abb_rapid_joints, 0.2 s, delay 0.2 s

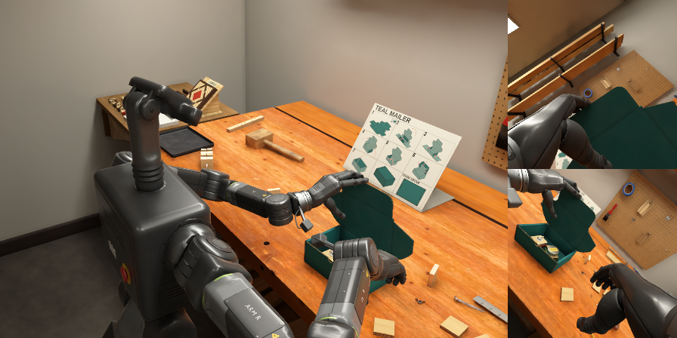R joints 56 97 -51 134 73 -48 32, 376 -332 202, 17 4 -98, 95 26 17, 69, tips 15 5 124, 21 88 125, 4 89 126, -13 89 121, -28 91 109. L joints 61 16 -77 106 -31 -71 81, 557 -57 239, 86 -17 -49, -48 10 -87, 96, tips 15 13 122, 21 -111 122, 4 -107 125, -13 -107 122, -28 -104 102. Torso joints 348. Base. Camera -292 -878 934, 47 75 -46, 85 -53 0
T_ROB_R: MoveAbsJ [55.8,97.5,-51.2,134.0,73.2,-47.8,31.8], vmax, fine, tool0;
T_ROB_R: g_MoveTo 68.9;
T_ROB_R: Set_thumb [15.1,4.7,124.5];
T_ROB_R: Set_index [21.2,88.5,125.3];
T_ROB_R: Set_middle [3.9,88.7,125.5];
T_ROB_R: Set_ring [-12.7,88.9,121.3];
T_ROB_R: Set_little [-27.9,90.7,108.7];
T_ROB_L: MoveAbsJ [60.9,16.4,-76.6,106.1,-31.1,-71.4,80.7], vmax, fine, tool0;
T_ROB_L: g_MoveTo 96.0;
T_ROB_L: Set_thumb [15.1,12.9,122.4];
T_ROB_L: Set_index [21.2,-111.3,121.9];
T_ROB_L: Set_middle [3.9,-107.0,125.3];
T_ROB_L: Set_ring [-12.6,-107.2,121.8];
T_ROB_L: Set_little [-28.2,-104.4,102.2];
Set_torso [347.6];
Set_base [0.0,0.0,0.0];

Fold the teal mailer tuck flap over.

T_ROB_R: MoveAbsJ [55.9,97.4,-51.1,133.8,73.5,-48.0,31.6], vmax, fine, tool0;
T_ROB_R: g_MoveTo 68.8;
T_ROB_R: Set_thumb [15.2,5.0,124.5];
T_ROB_R: Set_index [20.8,88.7,125.3];
T_ROB_R: Set_middle [3.9,88.9,125.6];
T_ROB_R: Set_ring [-12.6,88.7,121.2];
T_ROB_R: Set_little [-27.8,90.8,109.1];
T_ROB_L: MoveAbsJ [58.2,16.7,-79.8,109.1,-34.2,-75.0,81.8], vmax, fine, tool0;
T_ROB_L: g_MoveTo 93.7;
T_ROB_L: Set_thumb [15.2,12.8,122.5];
T_ROB_L: Set_index [21.3,-99.0,126.6];
T_ROB_L: Set_middle [3.9,-105.8,125.4];
T_ROB_L: Set_ring [-12.6,-107.1,121.8];
T_ROB_L: Set_little [-28.2,-104.0,102.5];
Set_torso [346.5];
